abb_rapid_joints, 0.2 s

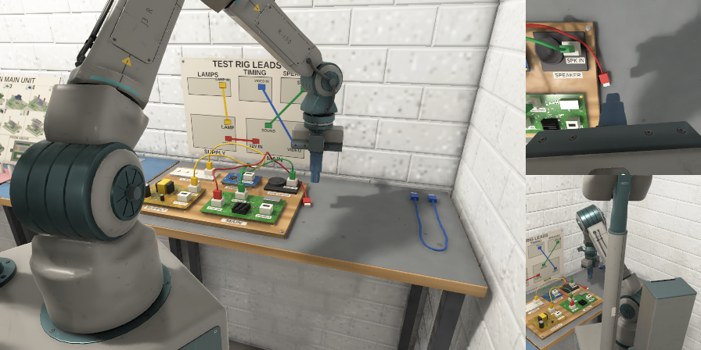R joints -39 38 -42 106 33 49 123, 550 60 884, 0 0 -100, 60 -80 0, 0. Torso joints 481. Base. Camera -8 -413 1204, 59 70 -40, 76 -64 -1
MoveAbsJ [-38.7,37.9,-42.2,106.2,32.9,48.9,123.3], vmax, fine, tool0;
g_MoveTo 0.0;
Set_torso [480.6];
Set_base [0.0,0.0,0.0];

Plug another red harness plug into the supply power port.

MoveAbsJ [-37.9,39.1,-41.1,107.0,34.6,46.2,122.8], vmax, fine, tool0;
